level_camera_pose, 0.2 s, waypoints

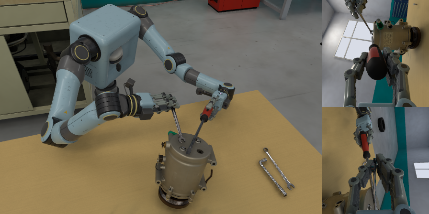R 49 566 668, 85 32 42, 38 -92 -6, 5. L 183 665 740, -50 -22 -83, -15 97 -17, 30. Camera 824, 1 65 76, 100 -1 0
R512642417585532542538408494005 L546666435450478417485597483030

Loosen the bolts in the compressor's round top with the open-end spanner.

R510644415586532540535406500000 L546666435450479416485598484001
